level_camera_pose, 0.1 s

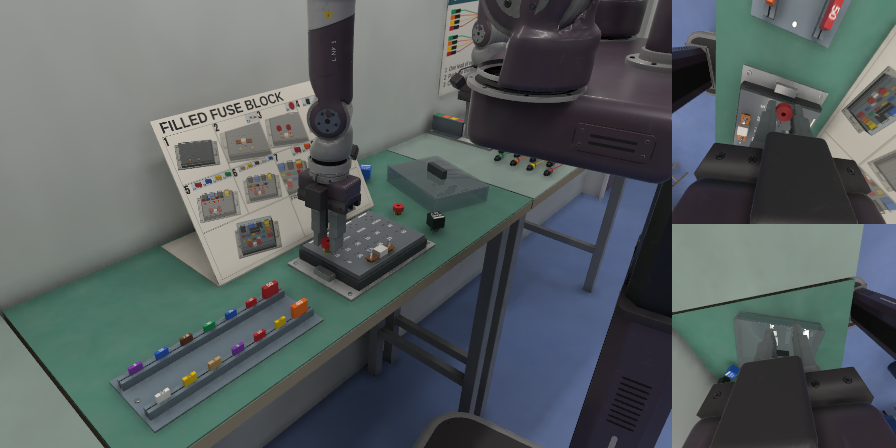R 332 422 1188, 0 100 0, 73 0 -69, 26. L -10 474 783, -1 100 0, -82 -1 57, 23. Base. Camera 554, 0 49 87, 100 -1 0
R583606547500600500573500431026 L498618446499600500418499557023 B500500500

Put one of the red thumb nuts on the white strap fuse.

L504617446500600500404500528000
